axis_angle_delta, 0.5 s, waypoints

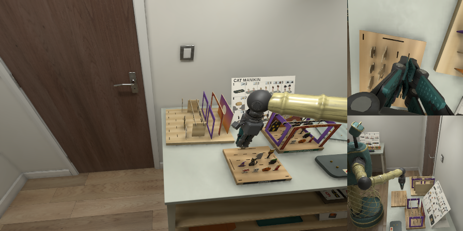R 568 -412 126, 0 0 -100, 98 -19 0, 2. Base. Camera 135 -15 671, 78 -13 -61, -16 -99 0

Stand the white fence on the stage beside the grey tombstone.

position: -2.6 -3.4 -4.8; rotation: -0.06 0.06 1.00 7.0; gripper: 0.0
base: 0.0 0.0 0.0
